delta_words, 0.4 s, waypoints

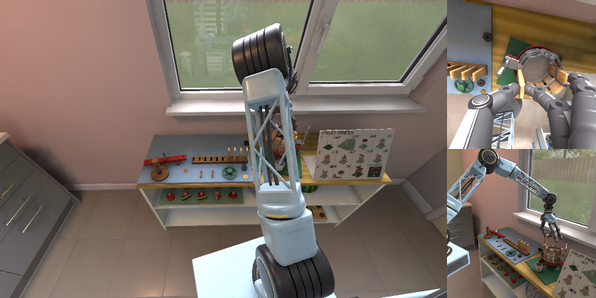R 303 660 807, 6 100 1, 99 -6 10, 4, tips 0 -15 175, 30 99 175, 0 12 177, -30 95 176. Camera 918, 0 72 69, 100 0 0

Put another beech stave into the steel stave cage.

R down 39 close 4t500513494i500500500m500480491r500500500
